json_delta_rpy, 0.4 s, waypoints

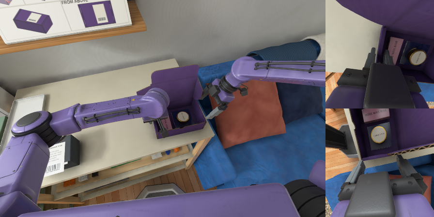R 459 -231 877, -6 42 -90, 99 12 -1, 94. L 438 -5 840, 25 3 -97, 12 -99 0, 26. Base. Head -6 57. Camera 120 -8 1419, 54 -6 -84, -11 -99 0

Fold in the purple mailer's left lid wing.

{"right": {"position": {"x": -0.3, "y": -0.1, "z": -6.8}}, "left": {"position": {"x": 0.3, "y": 2.5, "z": 25.9}, "rotation": {"roll": -0.3, "pitch": -0.7, "yaw": -1.3}}, "head": {"pan": -0.1, "tilt": -0.1}}
